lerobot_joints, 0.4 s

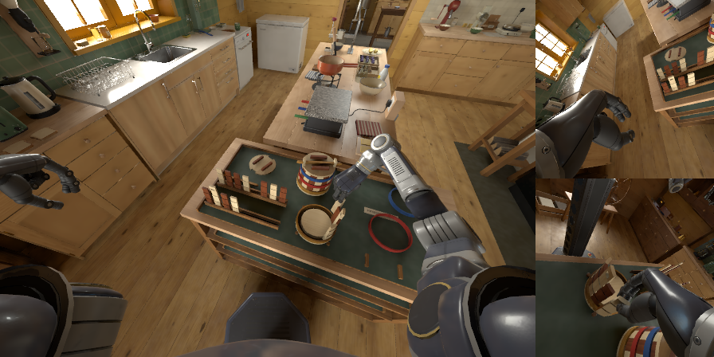R joints 43 60 -64 48 85 -106 -116, 486 -291 172, -1 2 -100, -49 87 2, 5, tips 15 37 124, 24 57 125, 7 57 125, -10 43 56, -22 42 51. L joints -85 -67 146 114 82 -112 2, 313 434 454, 0 0 -100, -100 0 0, 23, tips 15 -28 124, 24 -66 125, 6 -65 125, -10 -40 66, -21 -39 59. Torso joints 757. Base. Head 0 52. Camera 108 1 771, 62 0 -78, 0 -100 0
{"right_j1.pos": 43.2, "right_j2.pos": 60.0, "right_j3.pos": -63.9, "right_j4.pos": 48.4, "right_j5.pos": 85.0, "right_j6.pos": -105.7, "right_j7.pos": -116.1, "right_grip.pos": 5, "right_thumb_x.pos": 15.5, "right_thumb_y.pos": 37.4, "right_thumb_z.pos": 124.4, "right_index_x.pos": 24.0, "right_index_y.pos": 57.2, "right_index_z.pos": 125.2, "right_middle_x.pos": 6.7, "right_middle_y.pos": 56.5, "right_middle_z.pos": 125.4, "right_ring_x.pos": -10.5, "right_ring_y.pos": 43.3, "right_ring_z.pos": 55.6, "right_little_x.pos": -21.8, "right_little_y.pos": 41.8, "right_little_z.pos": 50.8, "left_j1.pos": -85.4, "left_j2.pos": -66.6, "left_j3.pos": 146.5, "left_j4.pos": 113.9, "left_j5.pos": 82.0, "left_j6.pos": -112.4, "left_j7.pos": 1.8, "left_grip.pos": 24, "left_thumb_x.pos": 15.0, "left_thumb_y.pos": -27.7, "left_thumb_z.pos": 124.5, "left_index_x.pos": 23.7, "left_index_y.pos": -66.0, "left_index_z.pos": 125.3, "left_middle_x.pos": 6.0, "left_middle_y.pos": -65.4, "left_middle_z.pos": 125.0, "left_ring_x.pos": -9.8, "left_ring_y.pos": -39.7, "left_ring_z.pos": 65.8, "left_little_x.pos": -20.9, "left_little_y.pos": -38.8, "left_little_z.pos": 59.5, "t1.pos": 756.5, "forward.pos": 0.0, "left.pos": 0.0, "turn_left.pos": 0.0, "pan.pos": 0.1, "tilt.pos": 51.6}

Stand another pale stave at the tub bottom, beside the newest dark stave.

{"right_j1.pos": 39.2, "right_j2.pos": 60.6, "right_j3.pos": -62.7, "right_j4.pos": 40.5, "right_j5.pos": 87.6, "right_j6.pos": -108.5, "right_j7.pos": -120.0, "right_grip.pos": 0, "right_thumb_x.pos": 16.3, "right_thumb_y.pos": 49.4, "right_thumb_z.pos": 120.6, "right_index_x.pos": 22.8, "right_index_y.pos": 52.0, "right_index_z.pos": 123.3, "right_middle_x.pos": 6.1, "right_middle_y.pos": 50.7, "right_middle_z.pos": 123.1, "right_ring_x.pos": -10.7, "right_ring_y.pos": 43.7, "right_ring_z.pos": 55.3, "right_little_x.pos": -21.4, "right_little_y.pos": 41.7, "right_little_z.pos": 50.8, "left_j1.pos": -85.3, "left_j2.pos": -66.5, "left_j3.pos": 146.5, "left_j4.pos": 114.0, "left_j5.pos": 82.1, "left_j6.pos": -112.5, "left_j7.pos": 1.8, "left_grip.pos": 24, "left_thumb_x.pos": 15.1, "left_thumb_y.pos": -27.9, "left_thumb_z.pos": 124.5, "left_index_x.pos": 22.9, "left_index_y.pos": -65.6, "left_index_z.pos": 125.5, "left_middle_x.pos": 6.0, "left_middle_y.pos": -65.3, "left_middle_z.pos": 125.5, "left_ring_x.pos": -9.9, "left_ring_y.pos": -39.8, "left_ring_z.pos": 65.8, "left_little_x.pos": -21.4, "left_little_y.pos": -38.8, "left_little_z.pos": 60.1, "t1.pos": 756.6, "forward.pos": -0.1, "left.pos": 0.0, "turn_left.pos": 0.0, "pan.pos": 0.2, "tilt.pos": 51.6}
